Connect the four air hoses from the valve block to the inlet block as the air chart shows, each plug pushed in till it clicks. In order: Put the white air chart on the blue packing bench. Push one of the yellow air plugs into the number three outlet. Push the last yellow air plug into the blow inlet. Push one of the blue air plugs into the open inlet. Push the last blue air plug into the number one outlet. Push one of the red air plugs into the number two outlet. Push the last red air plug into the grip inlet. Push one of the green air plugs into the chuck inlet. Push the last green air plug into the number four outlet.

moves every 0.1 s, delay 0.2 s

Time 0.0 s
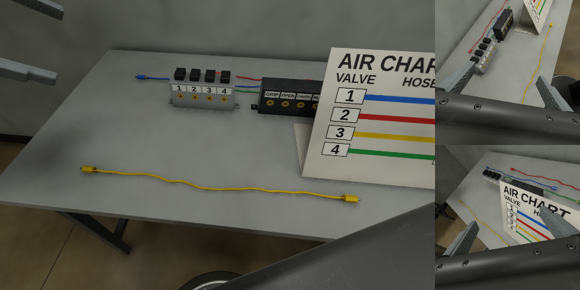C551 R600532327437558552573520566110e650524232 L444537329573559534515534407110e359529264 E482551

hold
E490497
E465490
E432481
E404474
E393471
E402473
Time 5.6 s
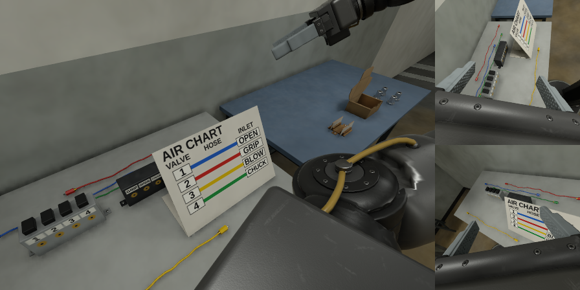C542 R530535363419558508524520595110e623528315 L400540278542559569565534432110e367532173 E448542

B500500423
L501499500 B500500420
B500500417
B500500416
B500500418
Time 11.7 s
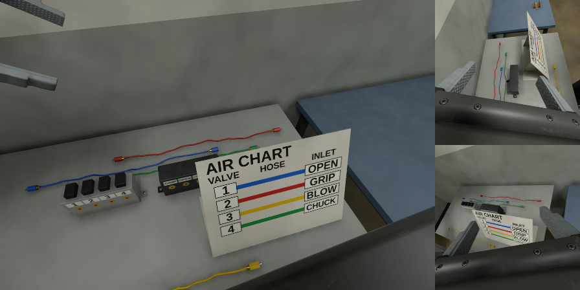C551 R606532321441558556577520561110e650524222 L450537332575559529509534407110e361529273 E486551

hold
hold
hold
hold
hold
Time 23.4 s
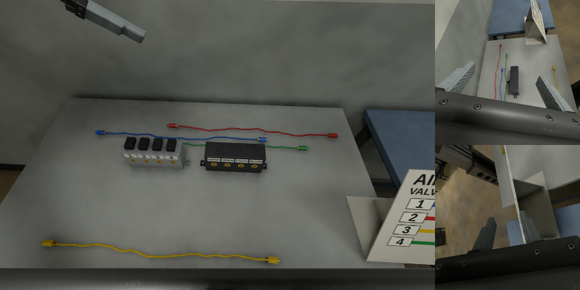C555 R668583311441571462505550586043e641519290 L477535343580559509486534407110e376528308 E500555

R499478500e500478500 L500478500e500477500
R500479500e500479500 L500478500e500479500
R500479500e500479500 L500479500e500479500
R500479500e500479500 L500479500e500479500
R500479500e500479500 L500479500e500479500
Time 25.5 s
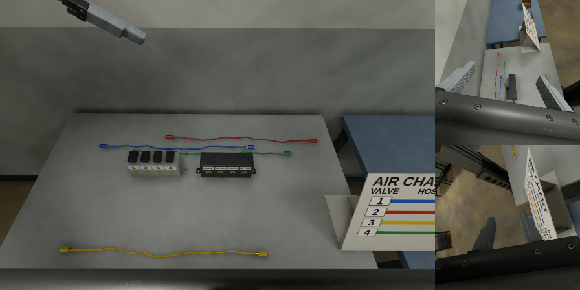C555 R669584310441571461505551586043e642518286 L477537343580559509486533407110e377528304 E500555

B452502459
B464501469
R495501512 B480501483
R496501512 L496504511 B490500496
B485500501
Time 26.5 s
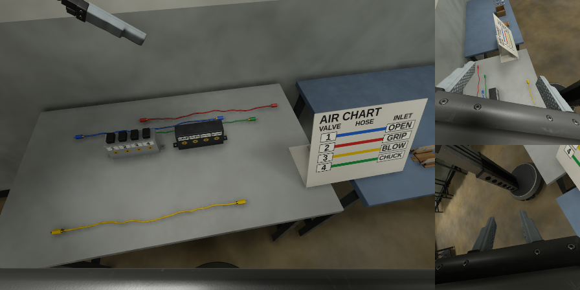C556 R669585308441570461505551586043e641517280 L477537341580559509486533407110e375527297 E500555

B457500503
B471500503
B488500501
hold
hold
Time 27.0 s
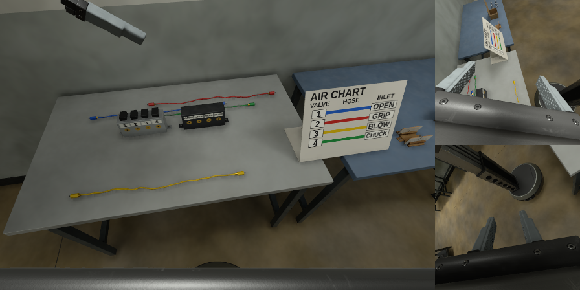C554 R668583312441571463505549587043e641518294 L477535343580559510486535408110e376528312 E500555

hold
hold
hold
hold
hold
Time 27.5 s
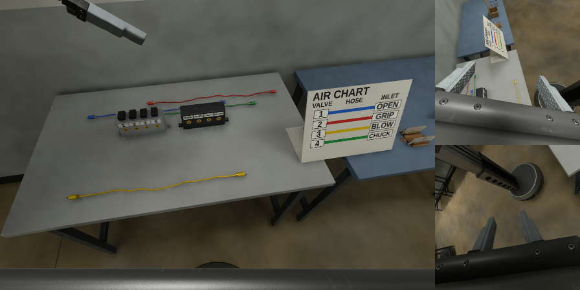C554 R668584311441571462505550587043e641518291 L477536343580559510486535407110e376528309 E500555

hold
hold
hold
R497503494501502499500 L498500500500498499500
R494509494502505498500 L497503508500495497500
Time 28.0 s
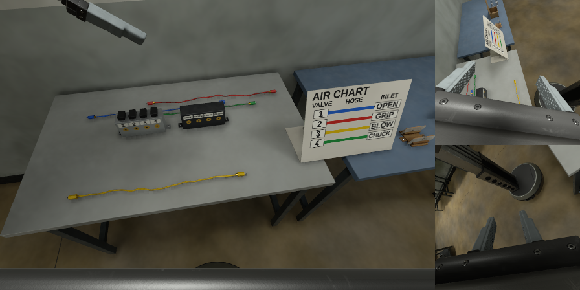C555 R668584311441571462505550586043e641518289 L477536343580559509486534407110e376528307 E500555

R488518494503509496500 L495508521499490495500
R484526493504513494500 L493512530499486493500
R480531490505515493500 L492515534498483491500
R480532488506516493500 L493516533498482490500
R480533487507516493500 L494518532498481490500
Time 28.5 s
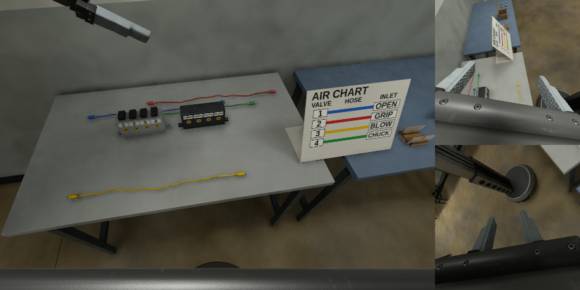C555 R664592308441576473519546587043e642510281 L475539351582554520501534406110e373535306 E500555

R480533489506516493500 L494519532498480491500
R480534492506516494500 L494521531497480491500
R480534494506515494500 L493522531497481490500
R479535495506515494500e516511460 L491524530496481490500
R479534495505514493500e514514464 L489524528496481490497
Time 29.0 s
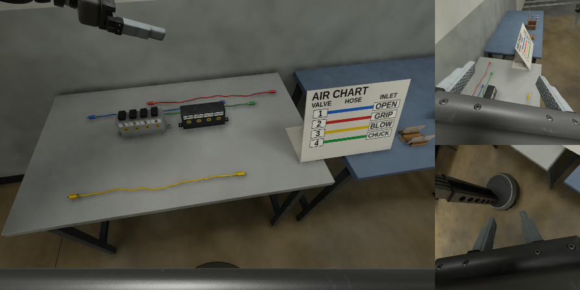C555 R654609303445584497546533582043e650508262 L471548367579542544536526410110e370547306 E500555

R479534496505514494500e512516470 L488524525496481491500
R479534497505514494500 L487526524497480491492
R478534499505515494500 L486527523497480492500
R479534500504515494500 L485528521496481492494
R478534501504515495500 L483528520496481492500
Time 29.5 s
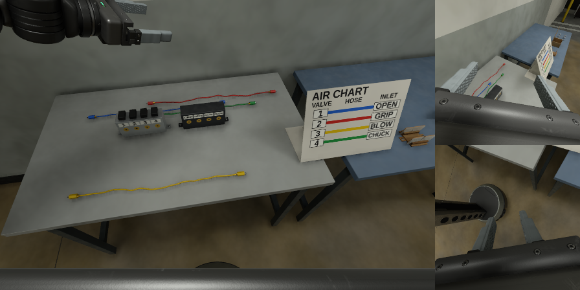C555 R643625301456588516568521571043e655515248 L466560380568534565566513426102e369558304 E500555

R478534501504515495500 L481529518496480492495
R477533502504515495500 L480529516496480492500
R477533503503515495500 L479530514496480492494
R476533504503515495500 L477531512496480493500
R476533505503515495500 L476531510496480493495e501517495
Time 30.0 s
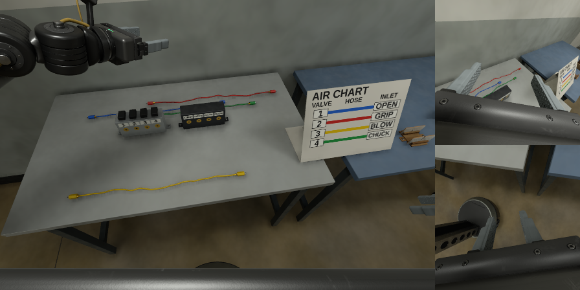C555 R634640301468590530583512554043e659525245 L458573388550532581585500447091e370567303 E500555

R475532506503516495500 L475531508496480493500
R474531506503516495500 L474532506495480494494
R473530507502516496500 L473534503495480494500
R473529508502516496500 L472534501495480494495
R472528511502517496500 L471534499495480495500
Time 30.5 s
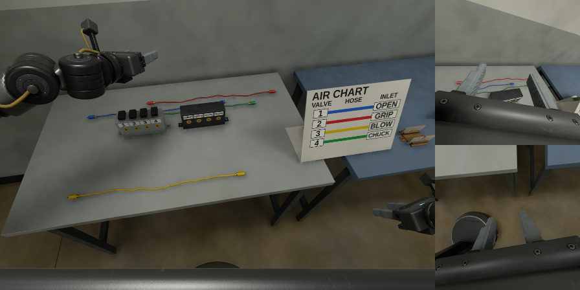C555 R620658304486590542596502529043e662553244 L445589393522534591597485482074e371578300 E500555

R471527511502517497500 L470534497495480495494
R469526513502517497500 L469536495495480496500
R469525513502517497500 L468536492495480496494
R467523514502518497500 L468536489495480496500
R467521515502518497500 L467536487494480496495
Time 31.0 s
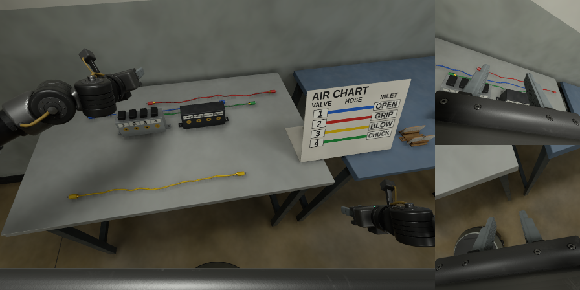C555 R608670309501589546600497503043e657578244 L432605393497540591596477513063e371584297 E500555

R465519516503518498500 L467537484494479496500
R464518518503518498500 L467537481494479496494
R463516518502518498500 L467538478494480497500
R462514519503519498500 L466538476494480497495
R460512520503519498500 L466539473493479497500
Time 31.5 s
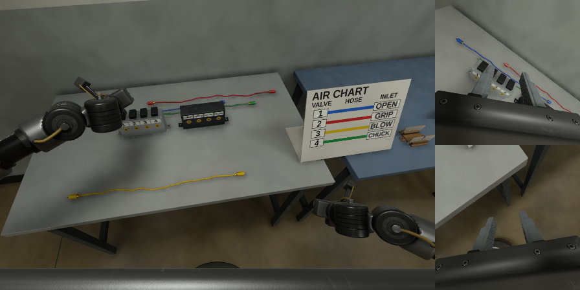C555 R590681317520586546595493471043e636612251 L415624385469551580583473549046e373596290 E500555

R460509522504518498500 L467538471493479498497
R459507522503518498500 L468539468493480498500
R459505522504518498500 L468537466494480498500
R457503522504518498500 L468538463493480498500
R456501523504517498500 L468538462493480498500
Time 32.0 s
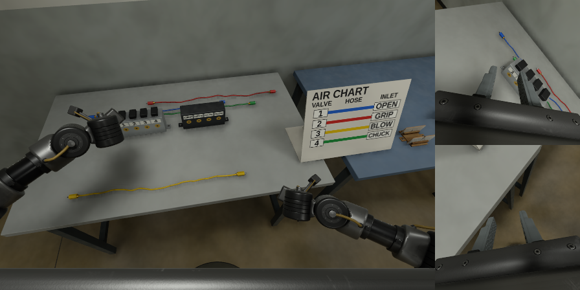C555 R570686327537583541581493442043e614625269 L399643370447560560560477577038e376608280 E500555

R456499524504517498500 L469538461493479498500
R456497524505517497500 L470537460493479499500
R456496523505517497500 L471536459493480499500
R456494522505516497500 L472536459493480499500
R457494521505515497500 L472535459493480499500
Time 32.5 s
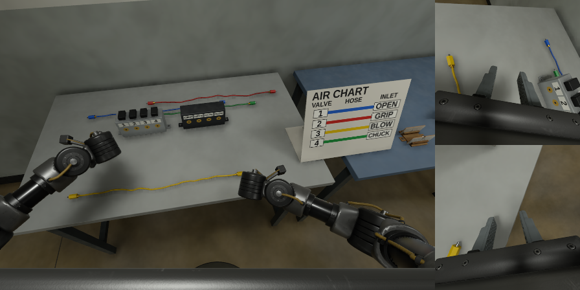C555 R549686339552578534561495421043e585629285 L384661352433568531529485594038e378616269 E500555

R457493520505514496500 L473534460493480499500
R460494518505513496500 L474531463494481499500
R464494516504512497500 L477529468494482500500
R474496512503509498500 L483521477495486500500
R483497508502506499500 L490514485497491500500
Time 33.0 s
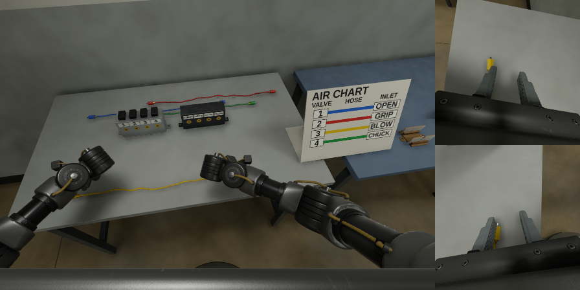C555 R529684349564572526539499408043e556624296 L371678333430571501497496600038e382622262 E500555

R492499503 L496505493499496500500
L499501497
hold
hold
hold
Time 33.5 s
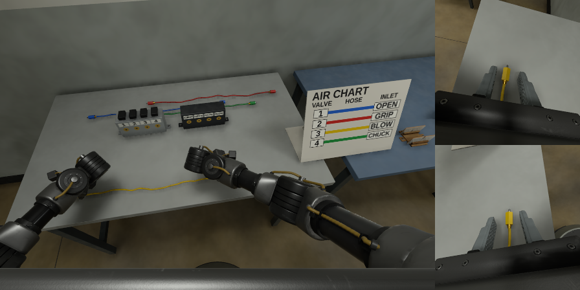C555 R523683351567571523532501405043e548621298 L367683327430571490486500599038e383624261 E500555

hold
hold
R502501499
hold
hold
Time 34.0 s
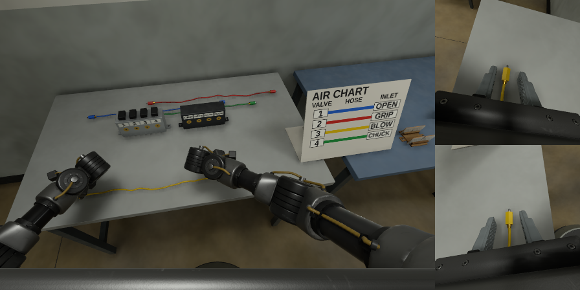C555 R523683351567571523532501405043e548621297 L367683327430571490486500599038e384624261 E500555

hold
R503505502500500500503 L497505500500499500503
R506510504500500500494 L494511500500499500494
R507517505 L492518500
R507521504499500500490 L493521501499500500490
R504520502 L496520500
